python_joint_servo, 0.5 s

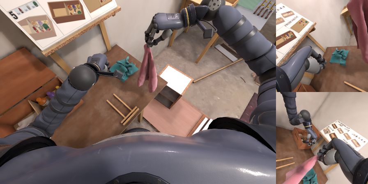R joints 53 51 -47 108 116 -58 -47, 474 -93 442, 4 48 -88, 6 88 48, 0, tips 15 37 125, 24 49 125, 7 49 126, -10 43 56, -22 42 51. L joints 19 28 -41 138 1 -93 45, 448 110 327, 24 -2 -97, -97 9 -24, 0, tips 15 -41 123, 24 -48 125, 6 -49 124, -10 -41 61, -22 -40 55. Torso joints 895. Base. Head -6 66. Camera 109 -8 783, 41 -4 -91, -10 -99 0
right.servo_j([0.931, 0.896, -0.828, 1.880, 2.030, -1.011, -0.823])
right.gripper.move(0.000)
right.move_thumb(0.015, 0.037, 0.125)
right.move_index(0.024, 0.049, 0.125)
right.move_middle(0.007, 0.049, 0.126)
right.move_ring(-0.010, 0.043, 0.056)
right.move_little(-0.022, 0.042, 0.051)
left.servo_j([0.337, 0.495, -0.709, 2.404, 0.015, -1.630, 0.786])
left.gripper.move(0.000)
left.move_thumb(0.015, -0.041, 0.123)
left.move_index(0.024, -0.048, 0.125)
left.move_middle(0.006, -0.049, 0.124)
left.move_ring(-0.010, -0.041, 0.061)
left.move_little(-0.022, -0.040, 0.055)
torso.move(0.895)
base.move(0.000, 0.000, 0.000)
head.move(-0.100, 1.149)

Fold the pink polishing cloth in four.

right.servo_j([0.932, 0.889, -0.828, 1.877, 2.033, -1.016, -0.828])
right.move_thumb(0.016, 0.050, 0.121)
right.move_index(0.022, 0.045, 0.124)
right.move_middle(0.006, 0.042, 0.122)
right.move_little(-0.021, 0.041, 0.051)
left.servo_j([0.333, 0.501, -0.704, 2.409, 0.018, -1.627, 0.786])
left.move_thumb(0.014, -0.044, 0.122)
left.move_index(0.024, -0.050, 0.125)
left.move_little(-0.021, -0.040, 0.055)
base.move(0.000, 0.000, 0.217)
